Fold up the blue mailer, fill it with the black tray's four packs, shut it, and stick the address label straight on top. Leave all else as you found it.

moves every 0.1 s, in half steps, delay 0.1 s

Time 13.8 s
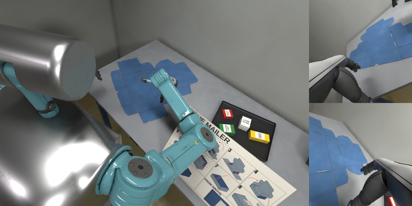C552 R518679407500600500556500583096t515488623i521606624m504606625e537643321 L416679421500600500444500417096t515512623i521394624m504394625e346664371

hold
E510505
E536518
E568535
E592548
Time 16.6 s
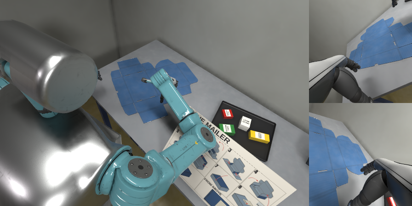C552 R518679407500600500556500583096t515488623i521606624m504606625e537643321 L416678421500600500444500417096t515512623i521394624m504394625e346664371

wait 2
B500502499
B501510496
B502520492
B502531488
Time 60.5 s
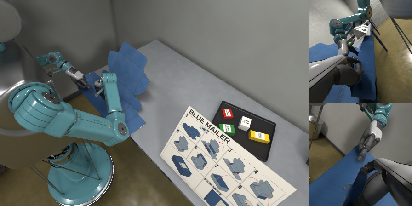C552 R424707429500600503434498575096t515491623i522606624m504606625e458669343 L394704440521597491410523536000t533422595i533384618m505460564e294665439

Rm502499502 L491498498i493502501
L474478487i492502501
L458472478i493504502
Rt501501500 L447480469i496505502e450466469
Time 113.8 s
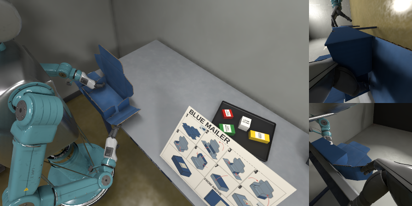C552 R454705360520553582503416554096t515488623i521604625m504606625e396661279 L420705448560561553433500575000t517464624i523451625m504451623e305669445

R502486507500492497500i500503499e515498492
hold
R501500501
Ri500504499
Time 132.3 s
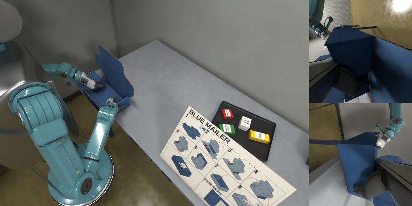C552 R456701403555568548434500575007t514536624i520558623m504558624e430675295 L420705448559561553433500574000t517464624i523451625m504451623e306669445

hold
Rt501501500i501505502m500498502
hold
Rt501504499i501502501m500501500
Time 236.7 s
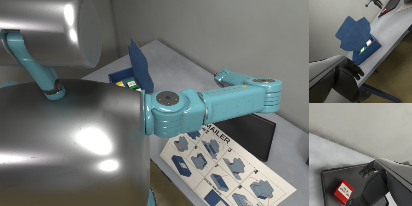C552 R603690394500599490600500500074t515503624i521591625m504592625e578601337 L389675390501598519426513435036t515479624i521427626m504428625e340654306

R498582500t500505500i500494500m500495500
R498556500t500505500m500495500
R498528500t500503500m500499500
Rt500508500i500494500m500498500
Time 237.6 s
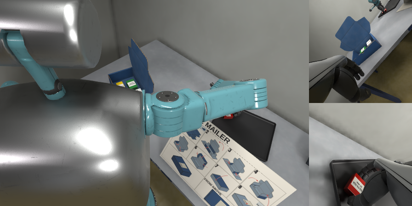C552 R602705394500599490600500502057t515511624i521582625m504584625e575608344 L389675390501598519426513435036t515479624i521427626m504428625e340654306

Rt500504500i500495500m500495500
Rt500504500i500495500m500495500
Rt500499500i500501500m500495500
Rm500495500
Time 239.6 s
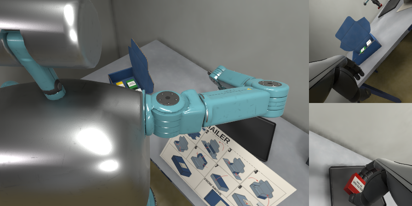C552 R593682395501599489599501514045t515516624i521575625m504576625e580600333 L389675390501598519426513435036t515479624i521427626m504428625e340654306

R392492507496464504500
R392496505496464504500e495494524
R392498501494462502500e491496532
R394496499496462502500
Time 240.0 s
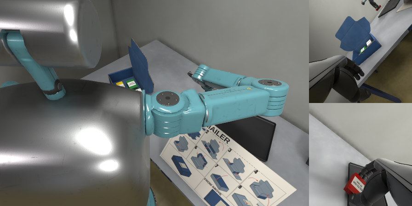C552 R570680396502599487592503539045t515516624i521575625m504576625e579599335 L389675390501598519426513435036t515479624i521427626m504428625e340654306

R394500493494464502500t502519497
R393500491494464500500
R391500487494464500500
R393500483494462500500
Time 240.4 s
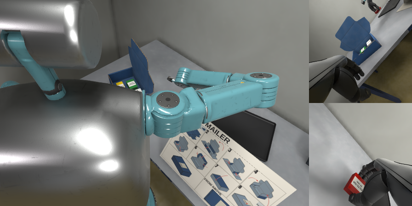C552 R548679395506599484578505563045t515516624i521575625m504576625e577600343 L389675390501598519426513435036t515479624i521427626m504428625e340654306

R395498481494462500500e465510562
R395500479494464498500
R395500481494464498500
R395500481494464498500
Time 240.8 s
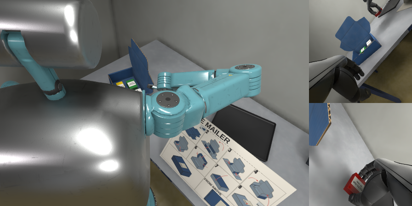C552 R526679391512598483558507581045t515516624i521575625m504576625e570603356 L389675390501598519426513434036t515479624i521427626m504428625e340654306

R397498485494462500500e437514569
R400498493496462500500e433508567
R404496504498462502500e435506557
R408496512498462502500e438504549
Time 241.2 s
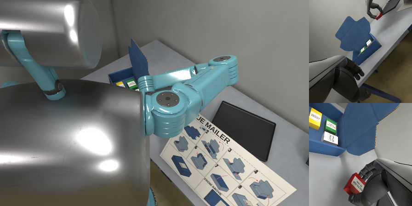C552 R504679388517597483534510594045t515516624i521575625m504576625e557606371 L389675390501598519426513434036t515479624i521427626m504428625e340654306

R415494522500464504500e446498540
R419492532502464506500e453494532
R426492543504462506500e463490524
R432490553504462508500e471484517
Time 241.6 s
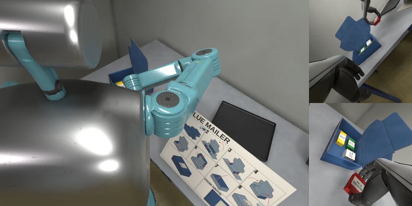C552 R486677392519597488507510599045t515516624i521575625m504576625e544606380 L389675390501598519426513434036t515479624i521427626m504428625e340654306

R439490563506464510500
R441492571506464510500
R443500575506464510500
R445510573506464510500
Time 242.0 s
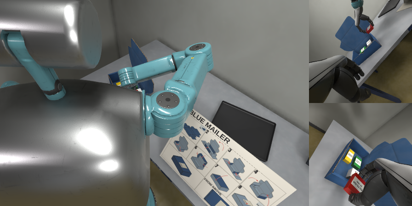C552 R472676405516599497480506598045t515516624i522575625m504576625e539604383 L389675390501598519426513435036t515479624i521427626m504428625e340654306

R455536564506468510500e480514507
R464554554506474508500
R479542531504486506500
R494518510
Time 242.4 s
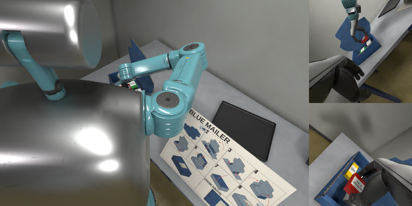C552 R461682419511599504458501591045t515516624i521575625m504576625e534606385 L389675390501598519426513434036t515479624i521427626m504428625e340654306

hold
R502502500500500500500
hold
hold
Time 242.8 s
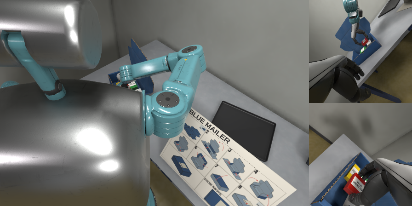C552 R460684420509599505456500590045t515516624i521575625m504576625e534608385 L389675390501598519426513435036t515479624i521427626m504428625e340654306

R502534500
R502570500
R500588500e482552493
R498580500e480546493
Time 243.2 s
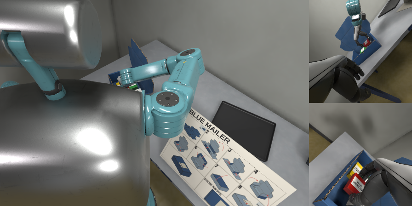C552 R461692420510599505456500590045t515516624i521575625m504576625e533612384 L389675390501598519426513435036t515479624i521427626m504428625e340654306

R500560500e486536493
R500538498t501515498i499490498m500495499e492524494
R500518500t500505500i500497500m500498500
R500506500t500499500i500501500m500501500
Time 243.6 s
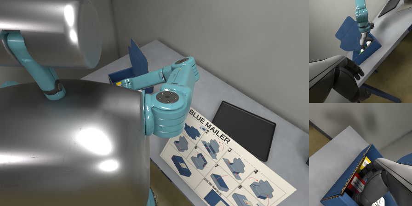C552 R460705421510599505456500590045t515516624i521575625m504576625e529620383 L389675390501598519426513435036t515479624i521427626m504428625e340654306

Rt500499500i500502500m500502500
Rt500499500i500502500m500502500
Rt500498500i500502500m500503500
Rt500495500i500505500m500506500
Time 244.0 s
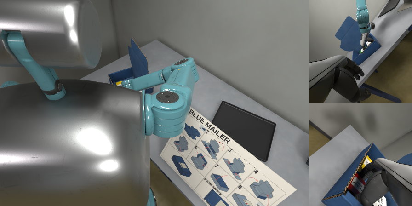C552 R460705420509599505456500590049t515513625i521578625m504578626e529621383 L389675390501598519426513435036t515479624i521427626m504428625e340654306

Rt500496500i500505500
Rt500499500
Rm500501500
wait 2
R500468500
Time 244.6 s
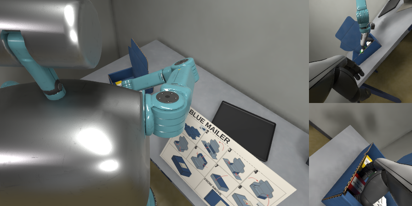C552 R460705421509599505456500590057t515511625i521583625m504583625e529620383 L389675390501598519426513435036t515479624i521427626m504428625e340654306

R500438500
R500424500e516450509
R500424496e514448509
R499422486e516450505
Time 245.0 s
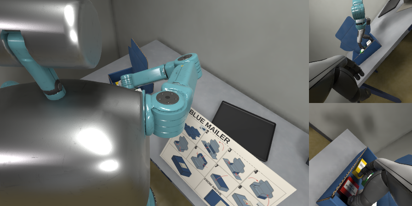C552 R460695420509599505456499590057t515511625i521583625m504583625e532614384 L389675390501598519426513435036t515479624i521427626m504428625e340654306

R499426474
R499452480
R500484492
hold
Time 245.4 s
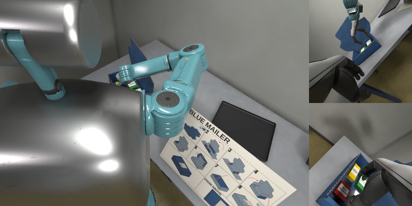C552 R460681417509599505456499590057t515511625i521583625m504583625e535606384 L389675390501598519426513435036t515479624i521427626m504428625e340654306

hold
hold
B500502498
B501507492
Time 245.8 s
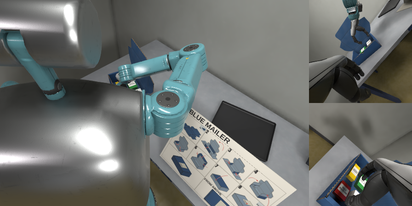C552 R460681417509599505456500590057t515511625i521583625m504583625e535606385 L389675390501598519426513435036t515479624i521427626m504428625e340654306

B503513484
B505520475
B506526466
B507532458
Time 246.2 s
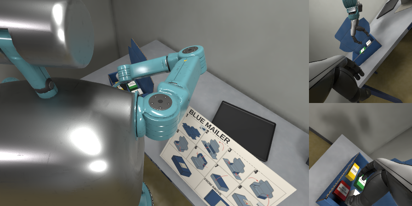C552 R460681417510599504461500592057t515511625i521583625m504583625e533606381 L388675395502598519422513439036t515479624i521427626m504428625e335654312

B509538452
B511544445
B512548439
B513552433
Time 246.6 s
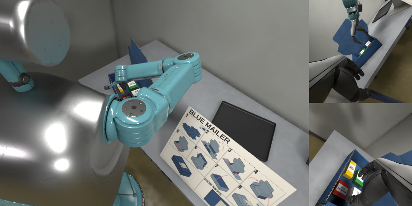C552 R461681418510599503476500597057t515511625i521583625m504583625e528606372 L385675407505598518413513452036t515479624i521427626m504428625e322654332

B515555429
B516558425
B516560423
B516562421
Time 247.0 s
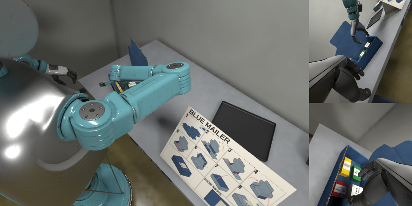C552 R462681419511599501498500600057t515511625i521583625m504583625e517606359 L386675425509598517405513472036t515479624i521427626m504428625e307654365

B517562419
B517562419
B517562421
B517561423
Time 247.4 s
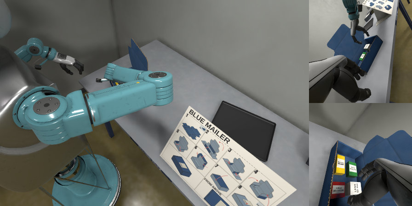C552 R463681419510599498523500597057t515511625i521583625m504583625e502606348 L391675444513598514401513497036t515479624i521427626m504428625e300654405

B516558425
B514555428
B513552433
B512548439
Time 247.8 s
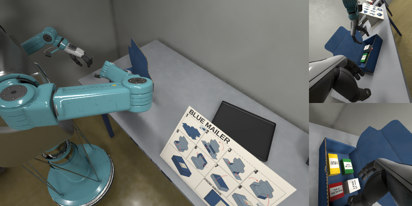C552 R464681420510599496544500590057t515511625i521583625m504583625e486606342 L400675460516598511403513519036t515479624i521427626m504428625e303654444

B511543445
B509538451
B508532458
B506526466
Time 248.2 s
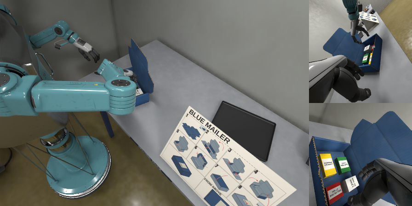C552 R465681420509599494558500581057t515511625i521583625m504583625e473606339 L408675471517598508407513535036t515479624i521427626m504428625e310654472

B504520475
B503513483
B501507491
hold
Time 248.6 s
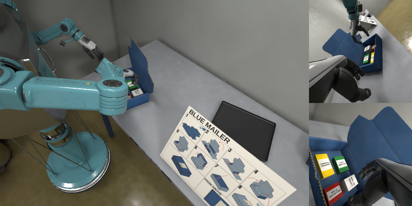C552 R466681420508599493564500577057t515511625i521583625m504583625e467606339 L412675474518598507410513541036t515479624i521427626m504428625e316654484

hold
hold
hold
hold
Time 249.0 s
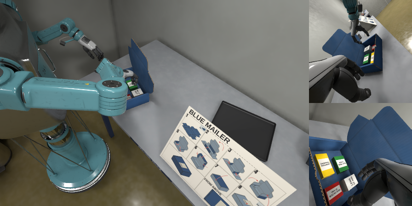C552 R466681420508599493564500577057t515511625i521583625m504583625e467606339 L412675474518598507410513541036t515479624i521427626m504428625e316654485

R500498500 L500498500
Re503504499 Le504508506
R500498500e507510498 L500498500e506518511
Re510514497 Le509526514
Re510514497 Le513526516
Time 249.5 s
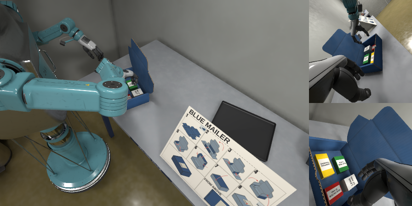C552 R466681420508599493564500577057t515511625i521583625m504583625e467607338 L412675474518598507410513541036t515479624i521427626m504428625e316656486

R500500500e510514497 L500500500e513526516
Re509512499 Le511522515
R500502500 L500502500
hold
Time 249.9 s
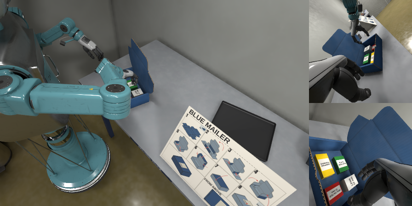C552 R466681420508599493564500577057t515511625i521583625m504583625e469610338 L412675474518598507410513541036t515479624i521427626m504428625e319661489

R500500500 L500500500
hold
hold
hold
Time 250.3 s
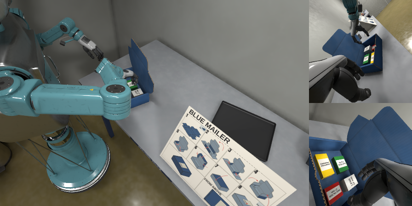C552 R466681420508599493564500577057t515511625i521583625m504583625e469610338 L412675474518598507410513541036t515479624i521427626m504428625e319661489

hold
Re499524491
Re494556483
R500500500e487578478
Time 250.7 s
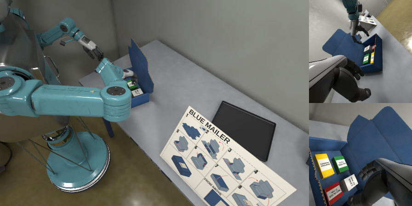C552 R466681420508599493564500577057t515511625i521583625m504583625e469612337 L412675474518598507410513541036t515479624i521427626m504428625e319662489

Re480584479
Re474586484
Re468584488
Re464582494
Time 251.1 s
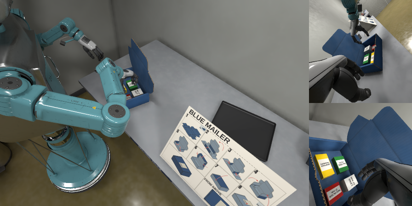C552 R466680420508599493564500577057t515511625i521583625m504583625e465629333 L412675474518598507410513541036t515479624i521427626m504428625e319662490

Re460582499
Re453580505
Re447578509
Re442574516
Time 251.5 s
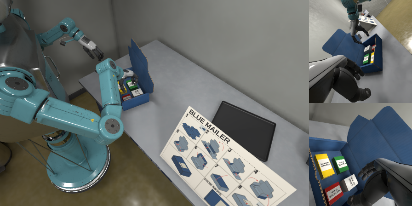C552 R466680420508599493564500577057t515511625i521583625m504583625e457646333 L412675474518598507410513541036t515479624i521427626m504428625e319662490

Re437572523
Re433568528
Re429562534
Re424556541
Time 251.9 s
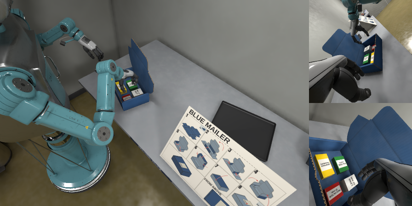C552 R466681420508599494564500577057t515511625i521583625m504583625e444661337 L412675474518598507410513541036t515479624i521427626m504428625e319662490

Re420548546
Re424538547
hold
R500500500e482508512
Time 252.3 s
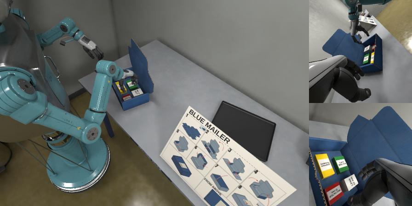C552 R465681420508600494564500577057t515511625i521583625m504583625e428671347 L412675474518598507410513541036t515479624i521427626m504428625e319662490

hold
hold
hold
R497502501500486500500t500498500i500502500m500502500e519494479 L524492505486498492500t500505501i500495500m500495501
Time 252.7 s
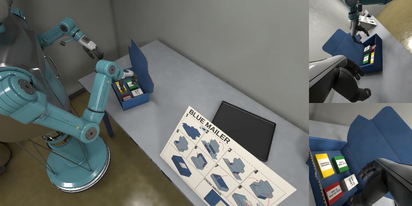C552 R466681420508599493564500577057t515511625i521583625m504583625e425672348 L412675474518598507410513541036t515479624i521427626m504428625e319662490

R496504500500470500500e535486464 L548486510472498485500t500511501i500489500m500489501
R496506499501464503500 L557484514464498482500t500512500i500488499m500488500
R494506500501462503500 L557484514464496482500i500492500
R494504500501462503500 L557484514465496480500
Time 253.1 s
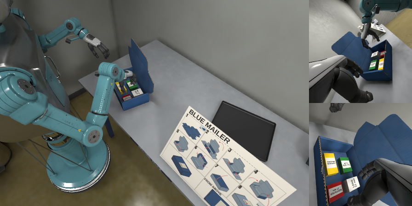C552 R465682420509600495547500588060t515509625i521584625m504585625e430670343 L422672476528595488412530536057t515489625i522417625m504417625e323664489

R494504500501464503500 L558484512465496480500
R496506499501464503500 L556482511465496480500
R494506500499464502500 L555480508467496481500
R494504500499464502500 L555478508467496481500e549522474
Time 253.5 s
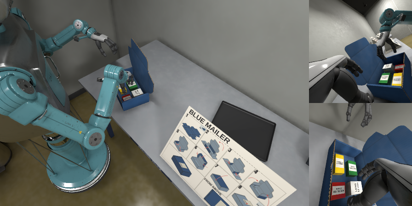C552 R463683420508600498522500598060t515509625i521584625m504585625e434668339 L434668477541584465417550523061t515491624i522415626m504415625e331668486

R494504500501462503500 L554476506465498480500
R496504499501462503500 L552474505465498480500
R496506499499464502500 L552472505464496482500
R494506500499464502500 L552472505466496482500
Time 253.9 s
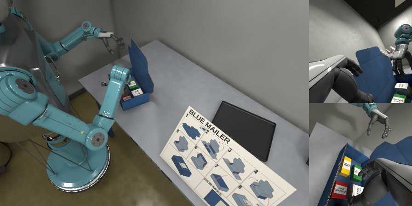C552 R462683420508600500494500600060t515509625i521584625m504585625e438666337 L446662478553566447425565507061t515491624i522415626m504415625e342672481

R494504500501464503500 L552472505467496481500
R496506500501464503500 L550472504465496480500
R496508500499464502500 L550472504464496482500
R496522499499470502500 L552472503464496482500e548498480
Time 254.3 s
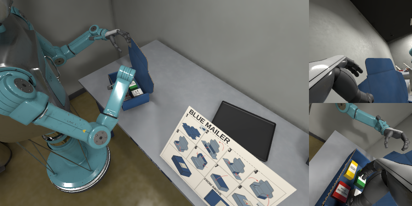C552 R461685420506600502468500595060t515509625i521584625m504585625e441663337 L457655478562543434434574487061t515491624i522415626m504415625e353673475

R496540499499478502500 L549476502468496483500e538494491
R498562499 L530486501481498488500e522496498
R497572501 L511494500493498495500
R499550502500500500500
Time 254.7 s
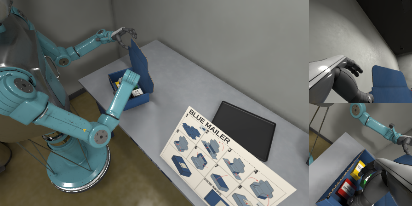C552 R460695420505600502456500590060t515509625i521584625m504585625e441663338 L466650479566523429442577472061t515491624i522415626m504415625e361673472

R500520500
hold
hold
hold
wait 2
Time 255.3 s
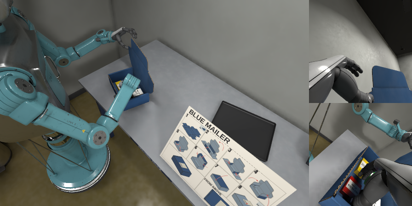C552 R460699420505600502456500590060t515509625i521584625m504585625e439665338 L466650479566523429442577471061t515491624i522415626m504415625e361673472

hold
L500498500
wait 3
R499522502
R496544505 L504500495t500499500i500501499m500501500
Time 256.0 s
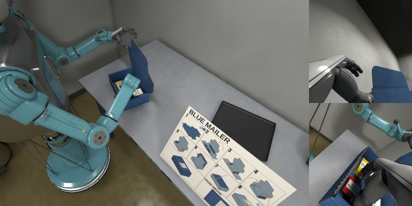C552 R460699420505600502456500590060t515509625i521584625m504585625e439665338 L466650478566523429442577471061t515491624i522415626m504415625e361673472

R496548505 L515500474502500494500e503500497
R499536502 L524500449504500489500t500498500i500501500m500502500e504500495
R500520500 L524502445508502484500t500496500i500502500m500501500e508500490
Rt500501500 L519504456511502478500t500492500i499505500m500502500e514500486
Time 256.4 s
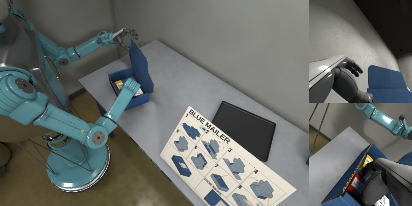C552 R460706421504600503456499590061t515508625i522584625m504584625e437666338 L468650473567522429446579473059t515490624i522416625m504416625e362673472

Rt500501500 L509502476515502474500t500498500i500501500m500501500e515498495
Ri499501500 L500500489516502470500t500494500i500504500m500503500e514496503
Rt500502500 L494500498519502467500t500502500i500501500e518494503
L493502497519504467500t500501500i500501500
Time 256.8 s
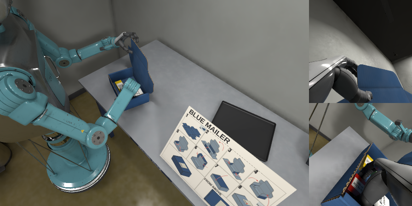C552 R460706421505600503456499590061t515508624i521583625m504584625e437666338 L470650467570516430461590482052t515485624i521419625m504418625e365672470

Rt500503500 L493502495519504467500t499498500i500502500
Ri499502500 L493502495521504468500t498493499i500505500m500501500
L493504495521506468500t498489499i500507500m500502500
Rt500503500 L495506496523506468500t497488499i500507500
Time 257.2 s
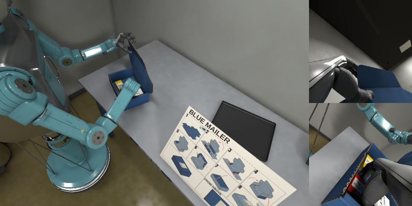C552 R460706421505600503456499590061t515508624i521584625m504585625e437666338 L468650466571509430483599496051t519486625i520420625m504420625e370671470

L495506496523506468500
Rt500503500i500502501 L495508496523506468500i501507500m500503500
Rt500504500m500499500 L495512496525506469500t494498500i501506500
L498514495527504470500t494500500i501505500
